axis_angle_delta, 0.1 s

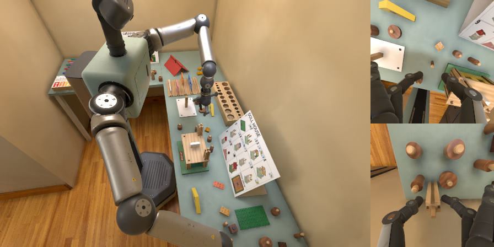R 498 -605 77, 3 -10 -99, 95 32 -1, 37, tips 0 -28 145, 23 102 130, 0 27 147, -23 102 129. L 432 163 198, 1 0 -100, 45 -89 0, 37, tips 0 28 145, 23 -103 129, 0 -27 147, -23 -102 129. Base. Camera 375 -632 1035, -4 63 -78, 100 10 2

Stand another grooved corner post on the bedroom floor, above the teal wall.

right position: 0.1 0.0 -0.1; gripper: 3.2; thumb: 0.0 0.3 0.0; index: 0.0 0.1 -0.1; middle: 0.0 -0.4 0.0; ring: 0.0 0.0 0.0
left position: 0.0 0.0 0.0; gripper: 3.8; thumb: 0.0 0.1 0.0; index: 0.0 0.1 0.0; middle: 0.0 0.0 0.0; ring: 0.0 0.0 0.0
base: 0.0 0.0 0.0
